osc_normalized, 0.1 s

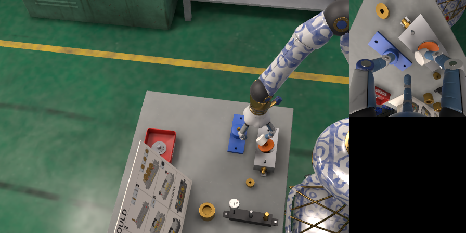R 430 -43 94, 5 0 -100, -27 96 -2, 69, tips 0 -39 147, 43 24 146, -34 19 146. Base. Camera 417 793 1558, 17 -50 -85, -98 -19 -9

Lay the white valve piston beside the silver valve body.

[0.093, -0.050, -0.030, 0.000, 0.000, 0.000, 0.09, 0.000, 0.000, 0.000, -0.008, -0.005, 0.003, 0.000, 0.000, 0.000, 0.000, 0.000, 0.000]
